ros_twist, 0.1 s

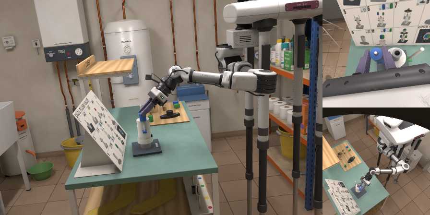R 670 292 193, 72 23 -65, 30 -95 0, 29. Base. Camera 483 1548 572, 8 -96 -28, -99 -5 -10

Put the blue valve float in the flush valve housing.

twist: {linear: {x: 0.000, y: 0.001, z: -0.076}, angular: {x: 0.00, y: 0.00, z: 0.00}}
gripper: {position: 0.025}
cmd_vel: {linear: {x: 0.000, y: 0.000}, angular: {z: 0.00}}
